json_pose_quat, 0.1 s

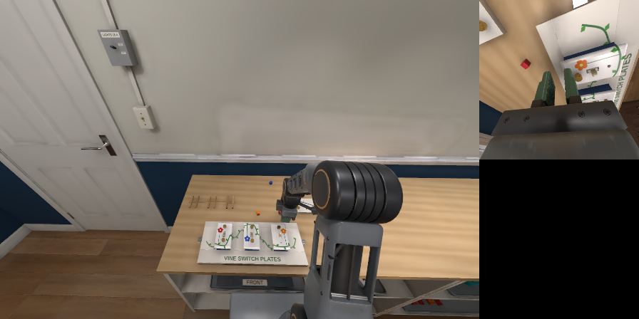R 442 -33 98, 0 0 -100, -99 15 0, 20. Base. Camera 27 167 731, 80 0 -60, 1 -100 0
{"arm": {"position": [0.442, -0.033, 0.098], "rotation": [0.000, -0.651, 0.759, 0.001], "gripper": 0.020}, "base": [0.000, 0.000, 0.000]}

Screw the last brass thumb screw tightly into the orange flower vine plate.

{"arm": {"position": [0.452, -0.043, 0.094], "rotation": [0.000, -0.795, 0.607, 0.001]}}
